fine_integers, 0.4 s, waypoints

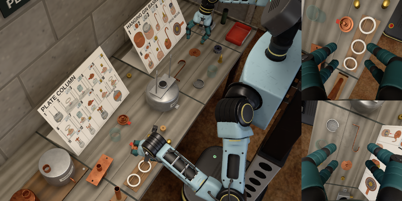R 442 -243 248, 5 28 -96, 94 31 15, 54, tips 19 -35 131, 19 36 131, -19 35 131, -19 -36 131. L 325 363 153, 31 -19 -93, -90 -37 -22, 52, tips 19 34 131, 19 -34 131, -19 -34 131, -19 34 131. Base. Camera -19 843 1358, 32 -48 -82, -83 -56 0
44215,-24318,24786,-17306,-24421,-4031,5425,1859,-3481,13091,1857,3564,13093,-1857,3535,13093,-1857,-3562,13093,32505,36306,15332,-25157,17564,-5675,5203,1858,3402,13081,1857,-3421,13081,-1857,-3421,13080,-1857,3386,13099,0,0,0

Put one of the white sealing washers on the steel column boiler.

46936,-35094,24366,-20009,-28152,-1909,5812,1859,-3740,13079,1857,3721,13089,-1857,3714,13082,-1857,-3719,13090,33043,28219,6612,-24340,19887,-15,5561,1858,3576,13070,1857,-3615,13072,-1857,-3615,13072,-1857,3594,13098,10,3,4
